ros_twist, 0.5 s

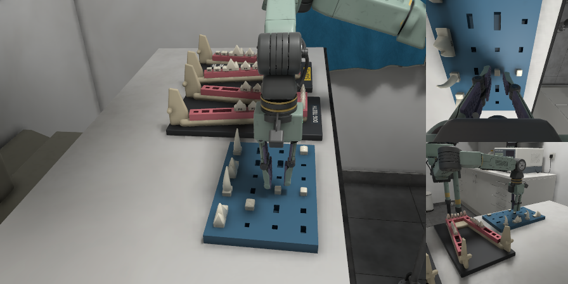R 603 308 61, 0 0 -100, -100 4 0, 24. Camera 599 960 538, 16 -84 -52, -99 -15 -7

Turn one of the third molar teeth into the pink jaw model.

twist: {linear: {x: 0.000, y: 0.000, z: -0.037}, angular: {x: 0.00, y: 0.00, z: 0.00}}
gripper: {position: 0.024}
